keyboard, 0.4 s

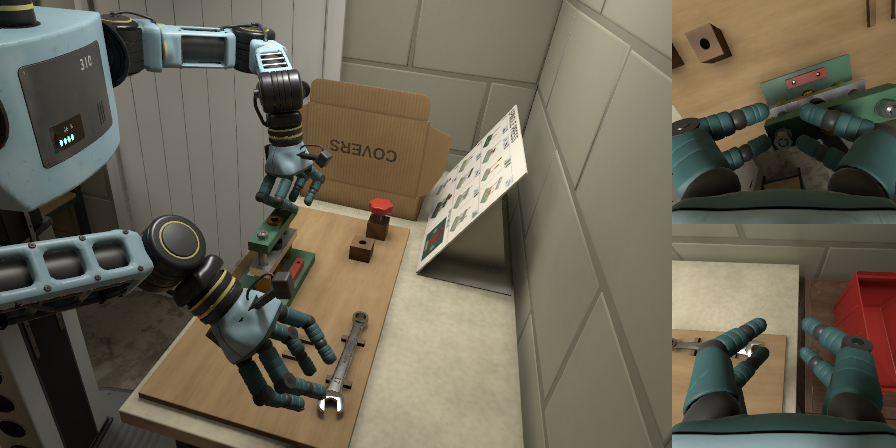R 2 451 382, 75 65 -16, -21 0 -98, 35, tips 19 -25 131, 19 26 131, -19 26 131, -19 -25 131. L -46 449 767, 14 99 -10, -56 -1 -83, 25, tips 19 21 109, 19 -20 109, -19 -20 109, -19 20 109. Base. Camera 1443, 4 52 85, 100 -7 0

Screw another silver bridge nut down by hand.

L> a2 w18 q50 x1
